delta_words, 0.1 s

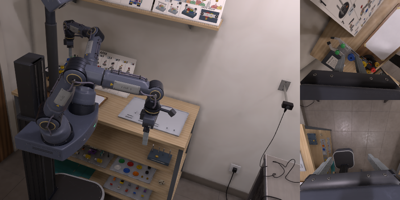R 91 776 976, 0 100 0, -23 0 -97, 110. L -492 892 1985, 0 100 0, 25 0 -97, 31. Base. Camera 1136, 7 52 85, 99 -13 0

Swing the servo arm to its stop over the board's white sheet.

R right 0 L left 6 down 1 near 9 ccw 9 B500500500
